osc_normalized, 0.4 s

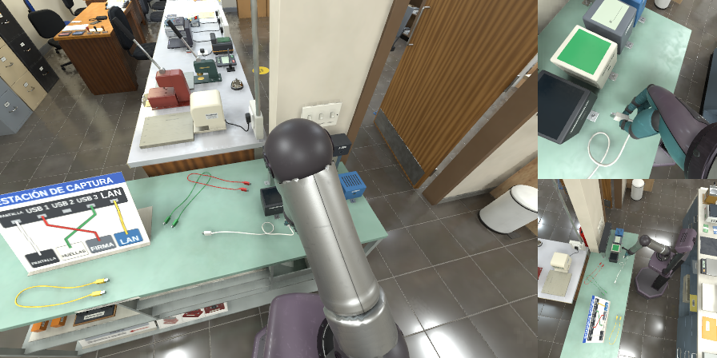R 439 153 908, 13 50 -86, 34 -83 -43, 0, tips 15 36 124, 17 55 126, 7 45 63, -10 42 56, -22 42 51. Base. Camera 17 168 1685, 63 10 -77, 16 -99 0

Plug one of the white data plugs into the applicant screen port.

[-0.011, 0.070, 0.008, 0.677, 0.250, -0.068, 1.00, 0.008, 0.000, 0.000, 0.000, 0.000, 0.000, 0.000, 0.000, 0.000, 0.000, 0.000, 0.000, 0.000, 0.000, 0.000, 0.000, 0.000, 0.000]
